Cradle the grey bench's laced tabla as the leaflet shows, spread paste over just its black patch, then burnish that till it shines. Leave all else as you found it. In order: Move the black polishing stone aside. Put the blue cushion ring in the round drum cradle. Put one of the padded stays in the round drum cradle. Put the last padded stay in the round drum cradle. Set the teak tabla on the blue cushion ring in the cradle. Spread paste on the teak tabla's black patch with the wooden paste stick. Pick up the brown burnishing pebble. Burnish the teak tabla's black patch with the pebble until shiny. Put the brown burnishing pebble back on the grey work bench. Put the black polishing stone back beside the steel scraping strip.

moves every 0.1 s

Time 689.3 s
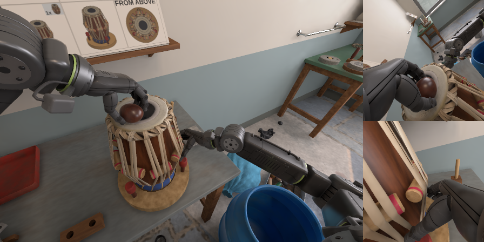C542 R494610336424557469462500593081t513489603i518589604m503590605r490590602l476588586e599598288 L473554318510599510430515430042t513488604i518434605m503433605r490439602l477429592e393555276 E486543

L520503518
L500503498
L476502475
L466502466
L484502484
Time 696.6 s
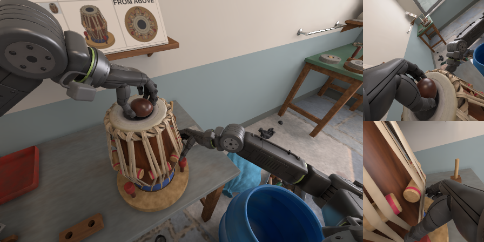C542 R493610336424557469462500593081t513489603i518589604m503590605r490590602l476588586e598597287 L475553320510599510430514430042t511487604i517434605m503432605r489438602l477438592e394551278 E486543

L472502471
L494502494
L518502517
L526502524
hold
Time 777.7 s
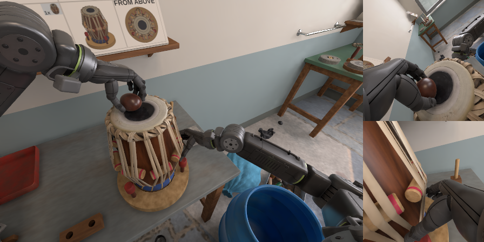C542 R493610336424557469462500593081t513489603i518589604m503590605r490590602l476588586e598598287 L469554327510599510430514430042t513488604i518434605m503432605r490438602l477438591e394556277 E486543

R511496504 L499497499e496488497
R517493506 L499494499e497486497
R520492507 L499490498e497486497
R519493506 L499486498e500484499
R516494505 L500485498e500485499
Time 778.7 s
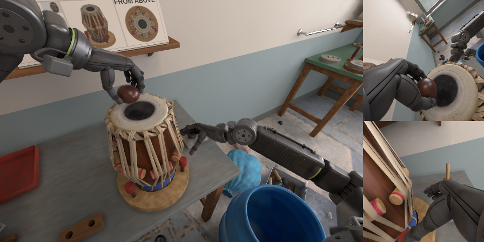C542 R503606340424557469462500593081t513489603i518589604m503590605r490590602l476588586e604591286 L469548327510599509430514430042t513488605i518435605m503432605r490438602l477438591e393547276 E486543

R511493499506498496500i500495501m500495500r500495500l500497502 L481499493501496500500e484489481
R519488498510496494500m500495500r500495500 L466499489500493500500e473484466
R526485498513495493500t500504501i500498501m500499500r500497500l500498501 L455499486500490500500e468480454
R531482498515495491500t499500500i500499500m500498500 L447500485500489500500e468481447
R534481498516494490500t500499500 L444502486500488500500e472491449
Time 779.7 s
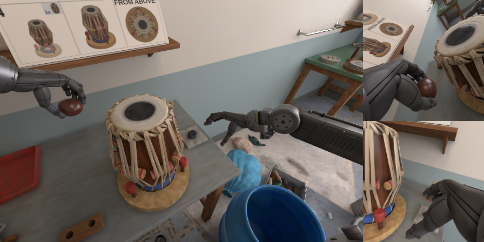C542 R527595340443582489447475581076t513495605i517584605m503584605r490584602l476583588e620564277 L432556325507599512452514413042t513488605i518435605m503432605r490438602l477438591e375545246 E486543

R534481497517493490500 L465536526500484500500
R534481498516493490500 L468538528500483500500
R535481499517494490500 L471538530500483501500
R537481499517495490500 L474539532501484501500
R537482498517494490500 L476539533501485501500
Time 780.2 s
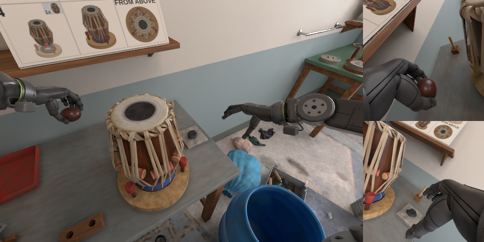C542 R543587341456590506436464568076t513495605i517584605m503584605r490584602l476584588e623538267 L418572338504599513474514404042t513488605i518435605m503432605r490438602l477438591e375551246 E486543

R535483497516494491500 L477540533501486501500
R532484497515494491500 L478539534501487501500
R526487498512495493500 L479540535501488501500
R519491498509496494500 L480540535501488500500
R510495498505498497500 L480540535501488500500
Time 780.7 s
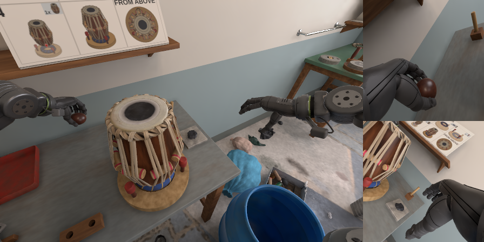C542 R556581341467591523426459554076t513495605i517584605m503584605r490584602l476584588e624535257 L407591354501599513494513401042t513488605i518435605m503432605r490438602l477438591e378557254 E486543

L480540535501487500500
L480540535501487501500
L480540535501487501500
L480540535501488501500
L480539534501488501500
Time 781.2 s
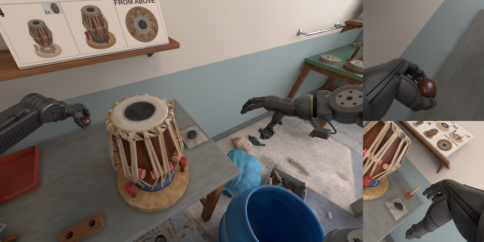C542 R557580341467591524426459553076t513495605i517584605m503584605r490584602l476584588e624535256 L397609369498599513513513402042t513488605i518435605m503432605r490438602l477438591e385565265 E486543

L482537531501488501500
L485534527501488501500e529513530
L489531521501491501500e526510523
L492529515
L496530509
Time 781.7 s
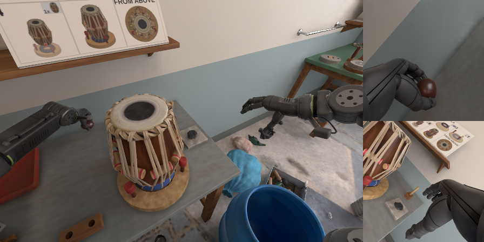C542 R557580341467591524426459553076t513495605i517584605m503584605r490584602l476584588e624535255 L391624379496599513525513404042t513488605i518435605m503432605r490438602l477438591e396570276 E486543

R500499499 L499530504
L501526501
L501520500
L501514499
L501510499
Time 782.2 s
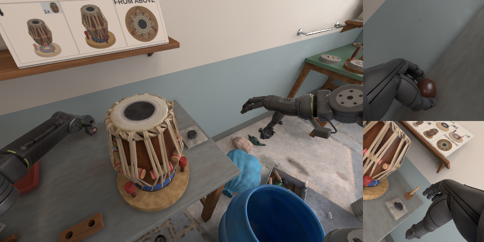C542 R557580341467591524426459553076t513495605i517584605m503584605r490584602l476584588e624535255 L391634380496599513525514404042t513488605i518435605m503432605r490438602l477438591e401575279 E486543

hold
L501502499
hold
hold
R496501503499501502500t500497500i500503500m500503500r500503500l500502499
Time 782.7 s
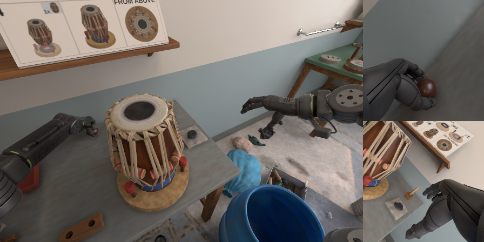C542 R557580341467591524426459553076t513495605i517584605m503584605r490584602l476584588e624535256 L391635380496599513525514404042t513488605i518435605m503432605r490438602l477438591e402576279 E486543

R492503509497502505500t500494499i500505499m500506500r500505500l500504498
R485507518494504509500i500505499
R481509524491505513500r500503500
R476512529489506516500
R474513531489507517500
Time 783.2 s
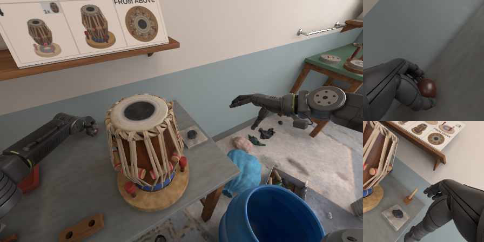C542 R549584350454587515436455563081t513490603i518589604m503590605r490590602l476588586e624543266 L391635380496599513525514404042t513488605i518435605m503432605r490438602l477438591e402576279 E486543

R473513532489508517500
R473513532489508517500
R473514532488508518500
R473514532489508518500
R473514532489508518500
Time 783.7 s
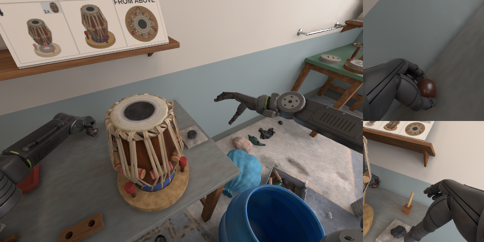C542 R537589364434574507456454577081t513489603i518589604m503590605r490590602l476588586e618563280 L391635380496599513525514404042t513488605i518435605m503432605r490438602l477438591e401576279 E486543

R472514532489508517500
R472514532488508517500
R472514532489508517500
R472514532489508518500
R472514532489508518500
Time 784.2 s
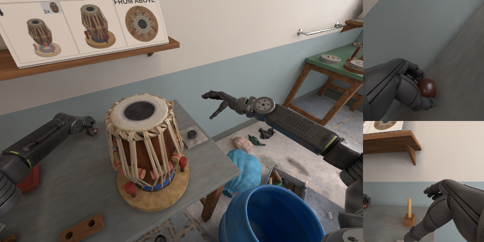C542 R524595378417556503477460588081t513489603i518589604m503590605r490590602l476588586e607578292 L391635380496599513525514404042t513488605i518435605m503432605r490438602l477438591e401576279 E486543

R472514532488508518500
R472514532488508517500
R472514532488508517500
R472514532489508517500e456522520
R472514532489508517500
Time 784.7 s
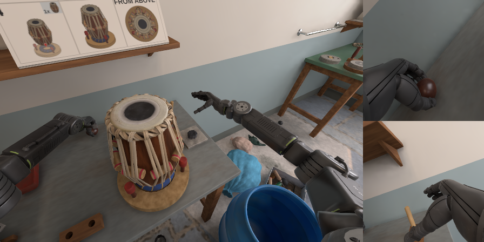C542 R512601392406533504495473596081t513489603i518589604m503590605r490590602l476588586e591591301 L391635380496599513525514404042t513488605i518435605m503432605r490438602l477438591e402576279 E486543

R472514532489508517500
R471514532488508518500
R471514531488508518500
R472513529489508517500
R475512526490508515500
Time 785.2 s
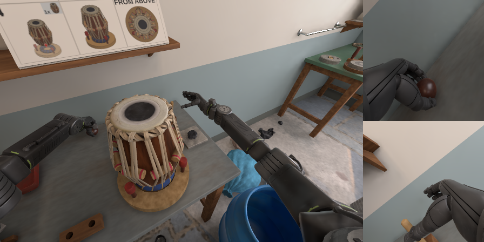C542 R500607406401509511510491599081t513489603i518589604m503590605r490590602l476588586e568598308 L391635380496599513525514404042t513488605i518435605m503432605r490438602l477438591e402576279 E486543

R480509522492507512500 Lt502467490i498518496m502512497r500504500
R484507515494505508500
R491504508496503505500
hold
R499499500
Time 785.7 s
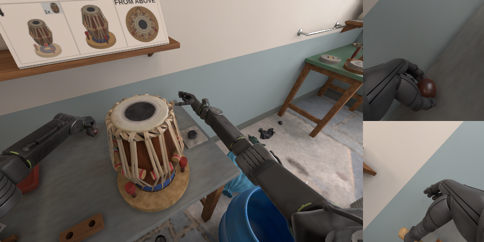C542 R495610411401500515515500599081t513489603i518589604m503590605r490590602l476588586e554596311 L391635380496599513525514404042t513488605i518435605m504432605r489438602l477438591e402576279 E486543

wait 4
R501498498
hold
R501498498
hold
hold
Rt504502501i500502499
Rt527519502i501508497m500507499r500503499
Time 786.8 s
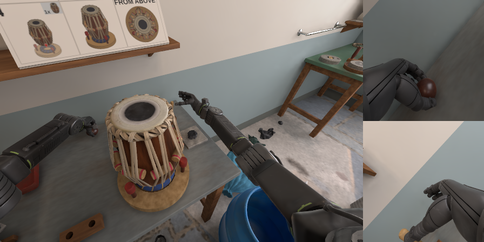C542 R495609412401500516516500599081t513489603i518589604m503590605r490590602l476588586e554596311 L391635380496599513525514404042t513488605i517435605m505432605r489438602l477438591e402576279 E486543

Rt547544492i503521488m500518496r499510496l498503498
Rt546568475i504529480m500527490r497520490l495508494 Lm500512497r501505499
Rt518577461i504524480m500526487r496523486l492514488
Rt489561465m500521485r497521485l492513487
Rm500512490r498513489
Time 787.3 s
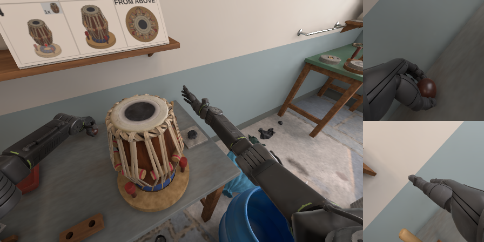C542 R495609412401500516516500599034t563573570i522617585m503622592r486615589l470599577e554596311 L391635380496599513525514404042t513488605i517435605m504432605r489438602l477438591e402576279 E486543

Rt487512493i501502497m501505495
Rt496503499i499487507m501493505r500499501l499501499
Rt502498501i498467510m501472513r501483511l500494504
Rt504496503i497456505m500457509r503461512l503477509
Rt504495503i498465496m500459501r503454504l505463505
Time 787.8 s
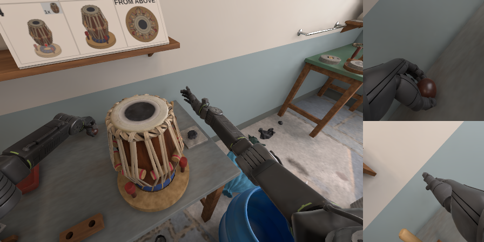C542 R495609412401500516516500599006t550585564i521596595m504610598r486611591l468598577e554596311 L391635380496599513525514404042t513488605i517435605m504432605r489438602l477438591e402576279 E486543

Rt504497501m500472496r502463495l505465497
Rr501481493
Rt501499500i500497498m500492497
Rl501497498
R497499495
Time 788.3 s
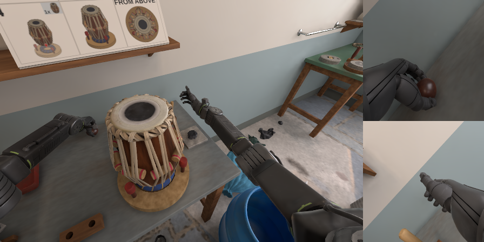C542 R495609412401500516516500599000t554580566i519568588m504571594r489566589l473558577e554596311 L391635380496599513525514404042t513488605i517435605m504432605r489438602l477438591e402576279 E486543

R490501491
R479503486
R469505483
R463505483
R461505485
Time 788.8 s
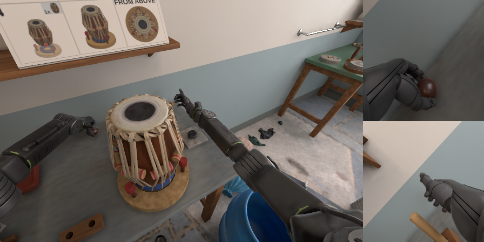C542 R486611407401500516516500599000t554580567i519568588m504570593r489566589l474557576e552601308 L391635380496599513525514404042t513488605i517435605m504432605r489438602l477438591e402576279 E486543

R464503488
R471502489 Lt501467490i500518496m500512497
R480500489
R489499488
R495498489
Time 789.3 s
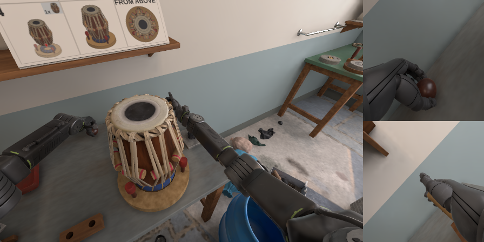C542 R474612403401500516516500599000t554580567i519568588m504570593r489566589l474557576e546603306 L391635380496599513525514404042t513488605i518435605m504432605r489438602l477438591e402576279 E486543

hold
R500499496
hold
Ri500489494m500488493r501488494l501491494
hold
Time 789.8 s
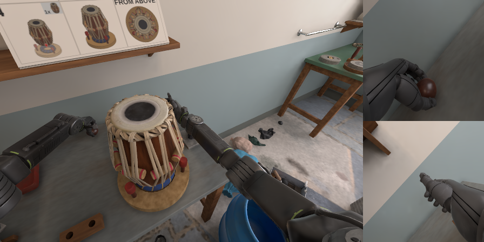C542 R473612400401500516516500599000t554580567i519566587m504568592r489564588l474556575e547604305 L391635380496599513525514404042t513488605i519435605m504432605r489438602l477438591e402576279 E486543

Ri500489494m500488493r500489493l501492494
Ri500491493m500490492r500491492l501493493
Ri500492492m500491491r500492491l500494493
Ri500493492m500493491r500493491l500495493
Ri500495491m500494491r500494491l500496492
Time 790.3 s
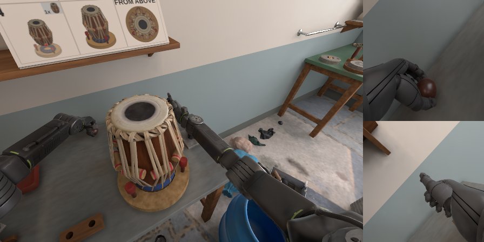C542 R473612400401500516516500599000t554580567i519550575m504551578r490547574l475543564e547604305 L391635380496599513525514404042t513488605i519435605m504432605r489438602l477438591e402576279 E486543

Ri500495491m500494490r500495491l500501501
Ri499495491m500494490r500495490
Ri500495491m500495490r500495490
Ri500495491m500495490r500496490
Ri501500500m500500501r501500500l500499499
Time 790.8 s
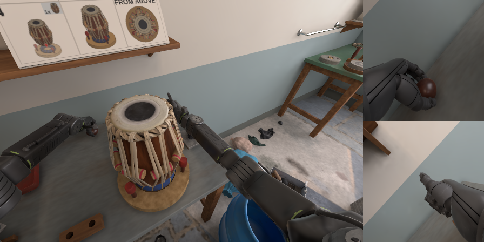C542 R473612400401500516516500599000t554580567i519542561m504542563r490540560l475544565e547604305 L391635380496599513525514404042t513488605i519435605m504432605r489438602l477438591e402576279 E486543

Ri500501500m500501500r501500500l500499499
Ri500500499m500500499r500501500
Ri499500499m500500499r499500499l500499499
Ri500500499m500500499r499500499
Ri500500498m500500498r500500499l500499498
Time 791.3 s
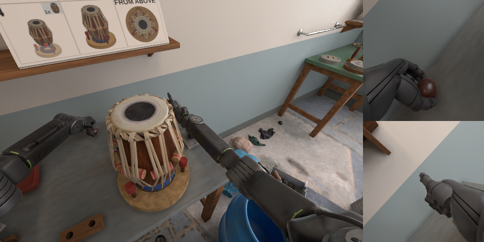C542 R473612401401500516516500599000t554580567i519542560m504542562r490540559l475543564e547604305 L391635380496599513525514404042t513488605i519435605m504432605r489438602l477438591e402576279 E486543

Ri500500498m500500498
Ri500500498m500500497r500500498
Ri500500498m500500497r500500498l501499499
Ri500500498r500500498
Ri500500498m500500497r500500498
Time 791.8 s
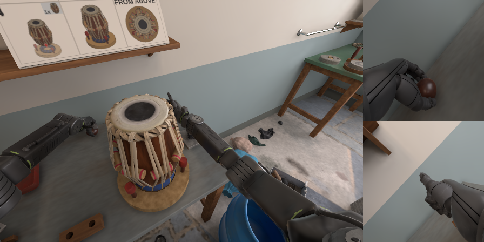C542 R473612401401501515515499599000t554580567i519542558m504542559r490539558l475543562e547604305 L391635380496599513525514404042t513488605i519435605m504432605r489438602l477438591e402576278 E486543

Ri500500498r500500498
Ri500500498r500500498
Ri500500498m500500497r500500498
Ri500500498r500500498
R499498501i500500498r500500498
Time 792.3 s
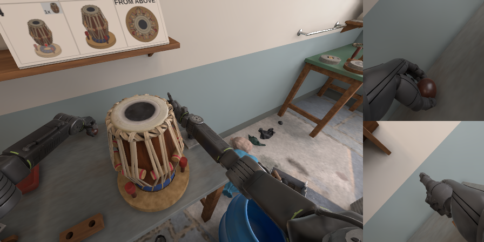C542 R473612401401501515515499599000t554580567i519541556m504541557r490539555l475542562e547604305 L391635380496599513525514404042t513488605i519435605m504432605r489438602l477438591e402576278 E486543

R496497504501500501500m500500497r500500498
R494495508501501502500i500500498r500500498
R491495510502501503500r500500498l500499499
R491494511502501503500m500500498
R492494509503500502500
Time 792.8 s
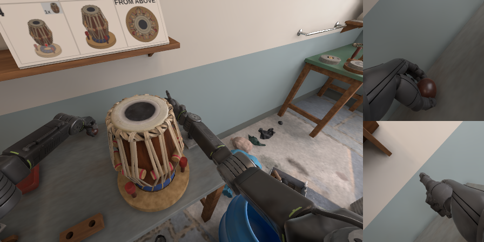C542 R470611404401497516516498599000t554580567i519541555m504540555r490538553l475541561e539601307 L391635380496599513525514404042t513488605i519435605m504432605r489438602l477438591e402576279 E486543

R494492506503500502500t498501500m500500499l500499499
R497490502t496502500
R499488499502500501500t494503499l500499499
R501484497t494503499l500499499
R503479495i500500498m500501497r500500498
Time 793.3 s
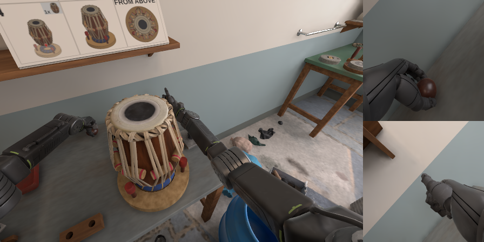C542 R469608406401496516516495599000t550582566i519541555m504539555r490537553l475540560e536598309 L391635380496599513525514404042t513488605i519435605m504432605r489438602l477438591e402576279 E486543

R505471492
R513472483502498501500t500500501l500500499e541509498
R523479471502494502500t502499501i501500498m500501497r500500498e554513493
R533490459503491502500t505498501e561516486
R539494452503488502500m500501497l500500499e561516479
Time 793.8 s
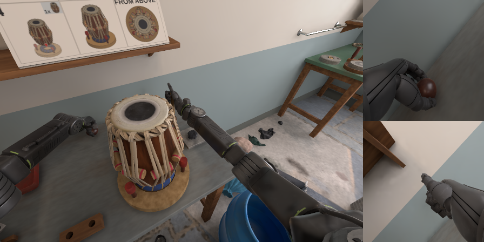C542 R475598398401494512512493599000t551582567i519540554m504539553r490536552l475540559e554603306 L391635380496599513525514404042t513488605i519435605m504432605r489438602l477438591e402576279 E486543

R541495450503488502500i500500498m500501497r500500498e558514474
R542495449504487503500e552512471
R540497451504488503500m500501497l500500499e542513468
R538500454504488503500i500500498r500500498e533513467
R530509463503490502500m500501497e519514471
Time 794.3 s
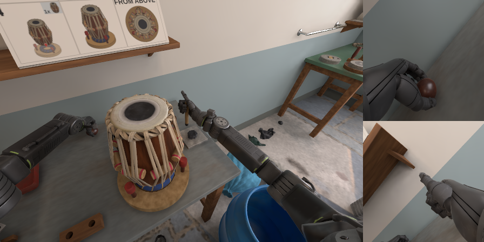C542 R492597377401491495496489599000t555580567i519539553m504538552r490536551l475540557e577608294 L391635380496599513525514404042t513488605i519435605m504432605r489438602l477438591e402576279 E486543

R520520477l500500499
R510526489i500500498m500501497r500501498
R503523496
R500516498m500501498l500500499
Rt499500500
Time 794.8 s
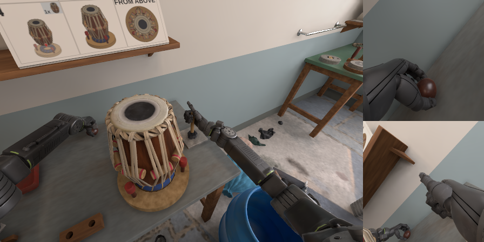C542 R497605372401490490491487599000t555580567i519539552m504537551r490535550l475540557e577613287 L391635380496599513525514404042t513488605i519435605m504432605r489438602l477438591e402576279 E486543

Rr499500498
Ri500501500m500501500r500501500
R501501499i500501499l500500499
Rm500501499r500501499
R501496499i500501499m500501499r500501499
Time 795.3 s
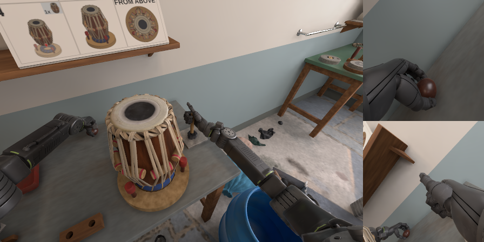C542 R497606371401491489490487599000t554580567i519539553m504537552r490535551l475540555e577613287 L391635380496599513525514404042t513488605i519435605m504432605r489438602l477438591e402576279 E486543

R501487500i500500497m500501496r499501497l500500499
R499473497500499501500
R496459493500497501500i500500498m500501497
R493448487500494500500r500501498
R490442482500492500500m500501500r500501500e526468520
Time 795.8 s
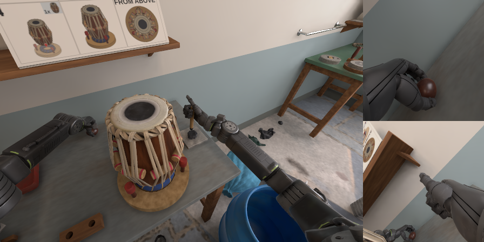C542 R496594369401490486488487598000t554580567i519538552m504536551r490535550l475540554e582608290 L391635380496599513525514404042t513488605i519435605m504432605r489438602l477438591e402576279 E486543

R489440479500490500500e524464522
R488440478500489500500l500500499e520462523
R488440477501489500500e516461523
R487440477501489500500i500501498m500501496r500501497
R487440477500489500500l500500499
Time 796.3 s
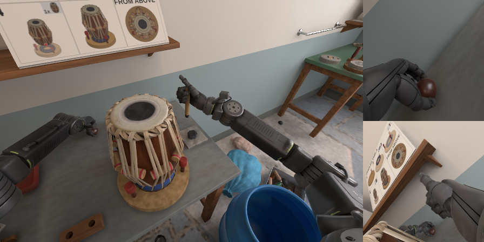C542 R491568360405490472473487595000t554580567i519538552m504536551r490535550l475540554e591592299 L391635380496599513525514404042t513488605i519435605m504432605r489438602l477438591e402576279 E486543

R486440477500488500500
R486441476500488500500i500501498
R485441474501488500500m500502497r500501498l500500499
R484443471500487500500i500501498
R482445469500486500500e489468519
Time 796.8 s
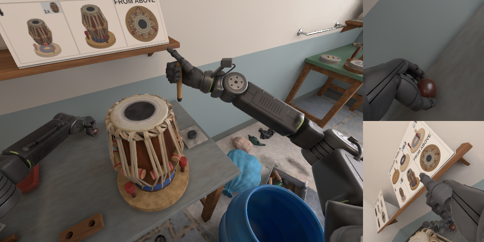C542 R485543349411490455456487589000t554580567i519538551m504536549r490534549l475540553e592576308 L391635380496599513525514404042t513488605i519435605m504432605r489438602l477438591e402576279 E486543

R480449466500486500500i500501498r500501498e487470518
R478453461501488500500l500500499e488468516
R475461456501489500500m500501498
R472472451500490500500i500501500m500501500r500501500 Li498518496r501506498
R470484448500490500500
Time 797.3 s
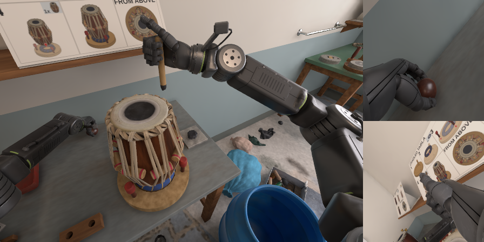C542 R475525332421490440441487580000t554580567i519538551m504535549r490534549l475540552e587563314 L391635380496599513525514404042t513488605i518435605m504432605r489438602l477438591e402576279 E486543

R470493448500490500500m500501500
R475501454500492500500m500501500r500501500
R481509465500493500500
R488515477
R494519489i500501497m500501497r500501497
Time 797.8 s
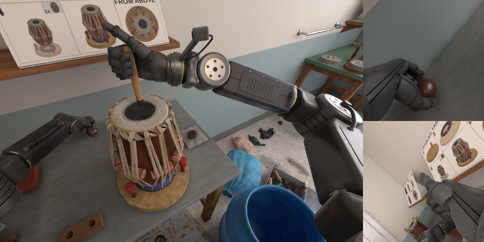C542 R465526314428490431432487572000t554580567i519538552m504536551r490534550l475540552e582559318 L391635380496599513525514404042t513488605i518435605m503433605r489438602l477438591e402576279 E486543

R498516495m500501496
hold
hold
R501500499i500501498 Lt500467490r501504499
hold
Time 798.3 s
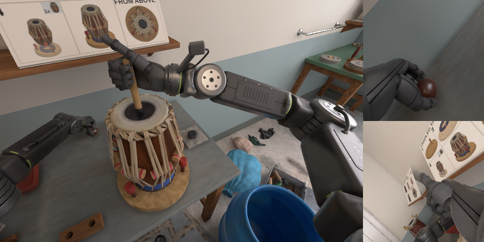C542 R465530313429490431432487572000t554580567i519537550m504535549r490534548l475540552e581562317 L391635380496599513525514404042t513488605i518435605m503433605r489438602l477438591e402576279 E486543

hold
R500501499
R500502499
R500503499
R500499499i500501500m500501500r500501500
hold
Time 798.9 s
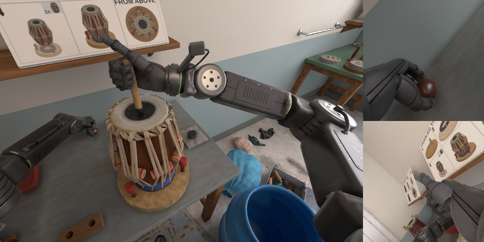C542 R465530313429491431432487572000t555580567i519537550m504535549r490534549l475540552e581562318 L391635380496599513525514404042t512488604i518435605m503432605r489438602l477438591e402576279 E486543

Ri500501498m500502497r500501498
R501499499
hold
hold
hold
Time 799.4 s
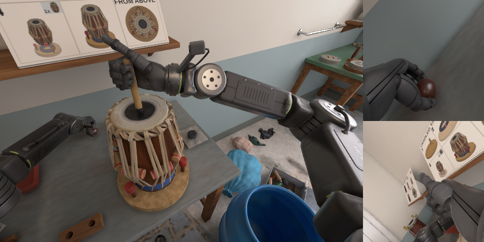C542 R465530313429490431432487572000t555580567i519537550m504535548r490534548l475540552e581562317 L391635380496599513525514404042t512488604i518435605m503433605r489438602l477438591e402576279 E486543

R500501498
R501501499
R502502502
R503501506i500501500m500501500r500501500
R503501508
R501501508
R498501506
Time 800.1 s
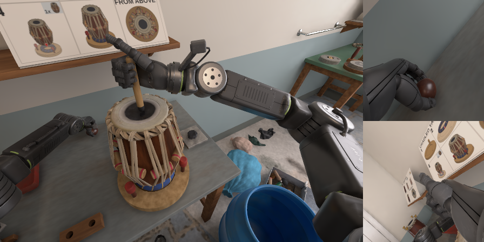C542 R465530316429490431432487572000t555580567i519537551m504535549r490534549l475540553e581564317 L391635380496599513525514404042t512488604i518435605m503432605r489438602l477438591e402576279 E486543

R495500503i500501497m500502496r499501497
R494500499
R494501496
R494501494r500502497
R493500493m500502497l500500499
